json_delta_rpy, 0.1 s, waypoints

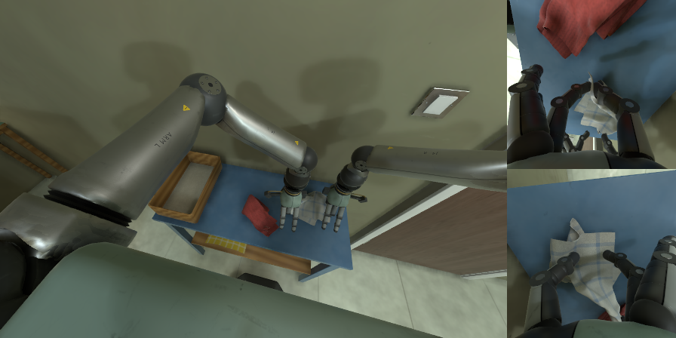R 518 -223 53, 0 0 -100, -100 1 0, 35, tips 0 -28 145, 23 99 133, 0 25 147, -23 99 132. L 460 -44 76, 0 0 -100, 99 17 0, 0, tips 0 8 144, 23 -78 145, 0 -5 148, -23 -87 141. Base. Camera 130 16 728, 60 14 -79, 23 -97 0

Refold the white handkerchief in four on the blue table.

{"right": {"position": {"x": -2.1, "y": 1.0, "z": -7.5}, "rotation": {"roll": 0.1, "pitch": -0.1, "yaw": 0.5}, "thumb": {"thumb_x": 0.0, "thumb_y": 0.5, "thumb_z": 0.1}, "index": {"index_x": 0.0, "index_y": 3.5, "index_z": -4.1}, "middle": {"middle_x": 0.0, "middle_y": 0.2, "middle_z": -0.1}, "ring": {"ring_x": 0.0, "ring_y": 4.3, "ring_z": -4.3}}, "left": {"position": {"x": -0.4, "y": 0.2, "z": -0.2}, "thumb": {"thumb_x": 0.0, "thumb_y": -23.9, "thumb_z": -14.4}, "index": {"index_x": 0.0, "index_y": 0.1, "index_z": 0.1}, "middle": {"middle_x": 0.0, "middle_y": 39.5, "middle_z": -27.7}, "ring": {"ring_x": 0.0, "ring_y": -0.4, "ring_z": -0.3}}, "base": {"forward": -0.1, "left": 0.2, "turn_left": 0.0}}
